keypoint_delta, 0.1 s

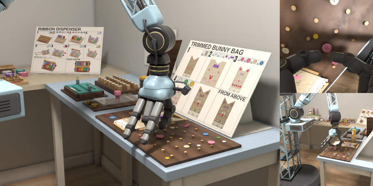R 57 396 1056, 0 100 -1, -58 -1 -82, 16, tips 0 -21 158, 30 121 161, 0 18 160, -30 124 157. Base. Camera 426, 0 26 97, 100 0 0

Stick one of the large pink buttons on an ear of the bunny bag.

R501503495503500504498500496t500500499i500504496m500500500r500500500 B500500500
